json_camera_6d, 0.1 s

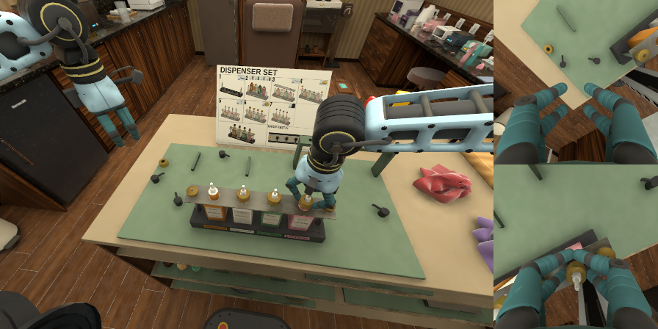R 151 70 453, 9 57 82, 83 41 -37, 0, tips 18 -8 126, 19 4 125, -19 22 131, -19 -20 131. L -292 -72 451, -1 67 74, 67 55 -49, 23, tips 19 19 131, 19 -20 131, -19 -20 131, -19 20 131. Base. Camera 547, 0 -67 -74
{"right": {"position": [0.151, 0.070, 0.453], "rotation": [0.552, -0.712, 0.433, 0.829, 0.415, -0.374], "gripper": 0.000, "thumb": [0.018, -0.008, 0.126], "index": [0.019, 0.004, 0.125], "middle": [-0.019, 0.022, 0.131], "ring": [-0.019, -0.020, 0.131]}, "left": {"position": [-0.292, -0.072, 0.451], "rotation": [0.739, -0.497, 0.454, 0.673, 0.552, -0.492], "gripper": 0.023, "thumb": [0.019, 0.019, 0.131], "index": [0.019, -0.020, 0.131], "middle": [-0.019, -0.020, 0.131], "ring": [-0.019, 0.020, 0.131]}, "base": [0.000, 0.000, 0.000]}

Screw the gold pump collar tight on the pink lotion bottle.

{"right": {"position": [0.155, 0.074, 0.450], "rotation": [0.823, -0.512, 0.246, 0.552, 0.622, -0.554], "gripper": 0.000, "thumb": [0.018, -0.005, 0.125], "index": [0.019, -0.002, 0.122], "middle": [-0.019, -0.004, 0.120], "ring": [-0.019, 0.005, 0.119]}, "left": {"position": [-0.292, -0.072, 0.451], "rotation": [0.739, -0.498, 0.454, 0.674, 0.552, -0.492], "gripper": 0.023, "thumb": [0.019, 0.019, 0.132], "index": [0.019, -0.020, 0.131], "middle": [-0.019, -0.020, 0.131], "ring": [-0.019, 0.019, 0.131]}, "base": [0.000, 0.000, 0.000]}
